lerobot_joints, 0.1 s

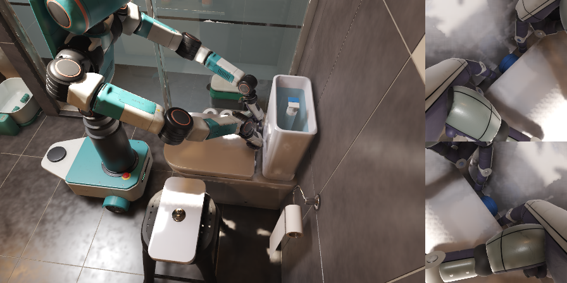R joints 78 5 -99 44 66 -41 33, 668 23 438, -23 -3 -97, 92 33 -23, 66, tips 87 -15 94, 21 104 119, 5 29 74, -8 26 68, -19 29 65. L joints 64 24 -63 52 62 -53 12, 664 147 444, -34 -11 -93, -92 24 30, 75, tips 51 20 113, 29 -110 115, 5 -29 74, -8 -26 69, -19 -29 66. Torso joints 167. Camera 594 -781 1508, -7 60 -79, 99 12 1
{"right_j1.pos": 77.6, "right_j2.pos": 4.8, "right_j3.pos": -99.0, "right_j4.pos": 44.1, "right_j5.pos": 66.0, "right_j6.pos": -41.0, "right_j7.pos": 33.3, "right_grip.pos": 71, "right_thumb_x.pos": 86.7, "right_thumb_y.pos": -15.1, "right_thumb_z.pos": 94.3, "right_index_x.pos": 21.4, "right_index_y.pos": 103.6, "right_index_z.pos": 118.8, "right_middle_x.pos": 5.5, "right_middle_y.pos": 28.8, "right_middle_z.pos": 74.2, "right_ring_x.pos": -7.6, "right_ring_y.pos": 25.9, "right_ring_z.pos": 67.9, "right_little_x.pos": -18.5, "right_little_y.pos": 28.7, "right_little_z.pos": 64.7, "left_j1.pos": 63.9, "left_j2.pos": 23.7, "left_j3.pos": -62.6, "left_j4.pos": 52.3, "left_j5.pos": 62.4, "left_j6.pos": -53.0, "left_j7.pos": 11.8, "left_grip.pos": 81, "left_thumb_x.pos": 50.9, "left_thumb_y.pos": 20.5, "left_thumb_z.pos": 113.4, "left_index_x.pos": 28.5, "left_index_y.pos": -110.4, "left_index_z.pos": 115.4, "left_middle_x.pos": 5.2, "left_middle_y.pos": -29.0, "left_middle_z.pos": 74.5, "left_ring_x.pos": -8.2, "left_ring_y.pos": -25.8, "left_ring_z.pos": 69.3, "left_little_x.pos": -19.4, "left_little_y.pos": -28.7, "left_little_z.pos": 65.6, "t1.pos": 167.5}

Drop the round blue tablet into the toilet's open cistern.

{"right_j1.pos": 76.8, "right_j2.pos": 3.8, "right_j3.pos": -98.8, "right_j4.pos": 42.0, "right_j5.pos": 66.2, "right_j6.pos": -40.3, "right_j7.pos": 32.2, "right_grip.pos": 72, "right_thumb_x.pos": 86.1, "right_thumb_y.pos": -15.5, "right_thumb_z.pos": 94.7, "right_index_x.pos": 21.4, "right_index_y.pos": 103.8, "right_index_z.pos": 118.7, "right_middle_x.pos": 5.5, "right_middle_y.pos": 28.6, "right_middle_z.pos": 74.1, "right_ring_x.pos": -8.1, "right_ring_y.pos": 26.2, "right_ring_z.pos": 68.9, "right_little_x.pos": -17.1, "right_little_y.pos": 28.9, "right_little_z.pos": 64.2, "left_j1.pos": 63.7, "left_j2.pos": 23.0, "left_j3.pos": -62.6, "left_j4.pos": 50.9, "left_j5.pos": 62.4, "left_j6.pos": -52.3, "left_j7.pos": 11.1, "left_grip.pos": 80, "left_thumb_x.pos": 50.8, "left_thumb_y.pos": 20.6, "left_thumb_z.pos": 113.4, "left_index_x.pos": 28.4, "left_index_y.pos": -110.3, "left_index_z.pos": 115.5, "left_middle_x.pos": 5.1, "left_middle_y.pos": -28.9, "left_middle_z.pos": 74.3, "left_ring_x.pos": -8.4, "left_ring_y.pos": -25.8, "left_ring_z.pos": 68.9, "left_little_x.pos": -18.5, "left_little_y.pos": -28.9, "left_little_z.pos": 65.8, "t1.pos": 167.5}
